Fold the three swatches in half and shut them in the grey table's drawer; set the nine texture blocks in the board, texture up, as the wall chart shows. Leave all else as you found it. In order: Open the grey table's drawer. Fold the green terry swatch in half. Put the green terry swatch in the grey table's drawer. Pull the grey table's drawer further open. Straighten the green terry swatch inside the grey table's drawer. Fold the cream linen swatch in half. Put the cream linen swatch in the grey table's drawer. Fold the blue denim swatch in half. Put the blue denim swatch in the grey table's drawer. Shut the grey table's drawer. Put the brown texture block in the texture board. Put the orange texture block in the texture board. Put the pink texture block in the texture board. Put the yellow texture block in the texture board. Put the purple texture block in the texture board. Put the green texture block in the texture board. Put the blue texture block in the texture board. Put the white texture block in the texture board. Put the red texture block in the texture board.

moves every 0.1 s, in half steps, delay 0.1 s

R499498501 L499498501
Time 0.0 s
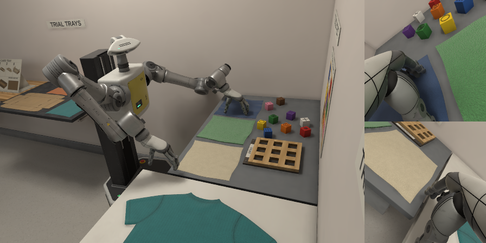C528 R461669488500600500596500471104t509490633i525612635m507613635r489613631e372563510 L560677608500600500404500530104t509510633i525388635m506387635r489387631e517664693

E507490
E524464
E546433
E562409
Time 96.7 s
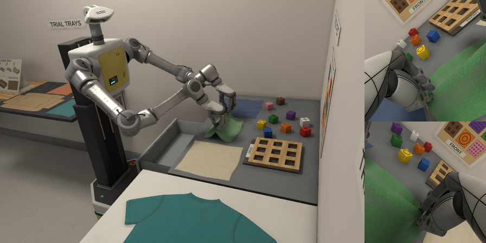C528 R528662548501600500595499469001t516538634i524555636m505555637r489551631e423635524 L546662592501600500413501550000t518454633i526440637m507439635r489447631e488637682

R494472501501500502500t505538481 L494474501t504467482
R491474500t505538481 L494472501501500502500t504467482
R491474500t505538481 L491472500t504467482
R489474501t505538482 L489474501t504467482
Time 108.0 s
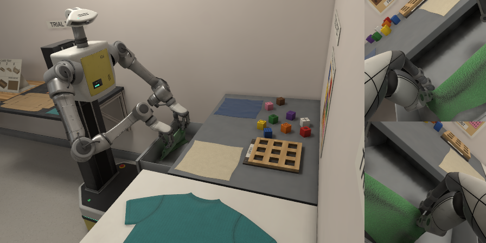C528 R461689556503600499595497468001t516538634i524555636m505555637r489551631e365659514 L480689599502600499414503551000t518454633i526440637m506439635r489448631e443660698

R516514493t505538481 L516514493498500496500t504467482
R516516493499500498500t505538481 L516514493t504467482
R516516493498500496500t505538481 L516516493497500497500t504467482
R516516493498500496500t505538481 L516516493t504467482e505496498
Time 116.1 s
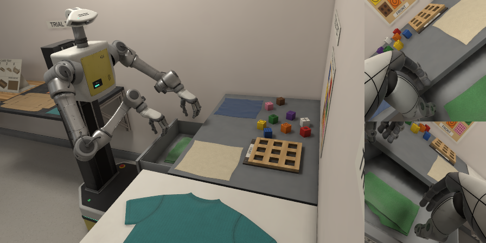C528 R450673563508600497592492461035t514525634i525576636m506576635r489576631e367659515 L493667593501600499414502551035t514475634i524424635m506424635r489424631e458648689

R454528525
R461532520499502498500
R470536516
R480540509
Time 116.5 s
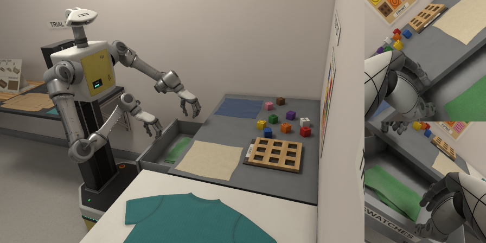C528 R442680567509600496591490459035t514525634i525576636m506576635r489576631e359664518 L493667593501600499414502551035t514475634i524424635m506424635r489424631e458648688

R491540504
R496538502
R498532501499500498500e488500499
R498522501
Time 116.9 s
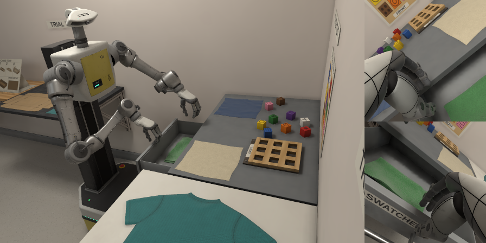C528 R441687568509600496591490459035t514525634i525576636m506576635r489576631e356665519 L494667593501600499414502551035t514475634i524424635m506424635r489424631e458648688

R497514499
R498506501
hold
hold
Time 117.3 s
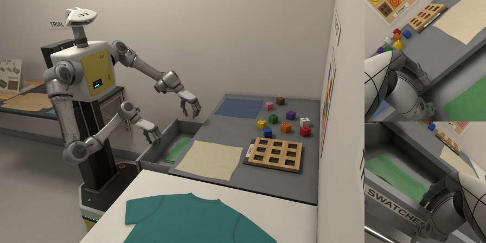C528 R441690568510599496591489459035t514525634i525576636m506576635r489576631e354665518 L493667593501600499414502551035t514475634i524424635m506424635r489424631e458648689

hold
R496500502
R493500503
R489498505
R487498506
R485498507499500498500
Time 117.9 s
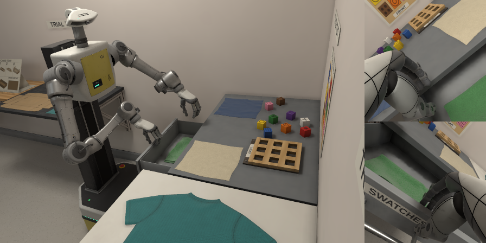C528 R440690568510599496591489459036t514525634i525578636m506578636r488578631e353666519 L494667593501600499414502551035t514475634i524424635m506424635r489424631e458648689

R484498507i500497499m500497499
R482500508i499495499m500495499r500496499
R482500508i499494499m500494498
R482498508499500498500i499493499m500493498r500495499
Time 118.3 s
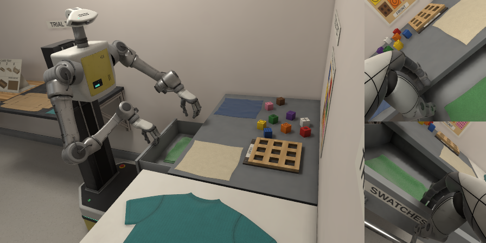C528 R437690569511599495591488459039t514525634i525580636m507580636r488580632e351666519 L494667593501600499414502551035t514475634i524424635m506424635r489424631e458648689

R484498507i499492499m500493498r500494499
R484500507m500492498
R482498508i500492499r500494499
R482498508499502498500m500493498
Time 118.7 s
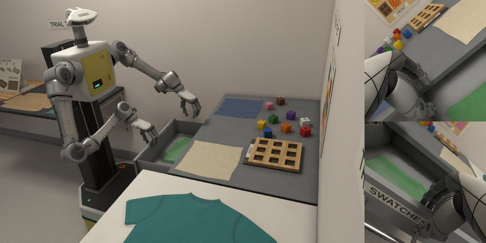C528 R436690570512599495591487459036t514525634i525578636m507578636r488578631e350667519 L494667593501600499414502551035t514475634i524424635m506424635r489424631e458648689

R482498508e496500500
R484498507i499493498m499493498
R484498507
R482498508499500498500r501496499
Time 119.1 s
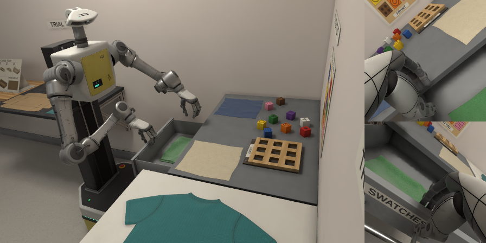C528 R433690571512599494590486459035t514525634i525576636m507576636r488576631e349667520 L494667593501600499414502551035t514475634i524424635m506424635r489424631e458648689

R482498508
R484498507
R484498507m500495498r500497500
R484498507499500498500i499495499r500498500
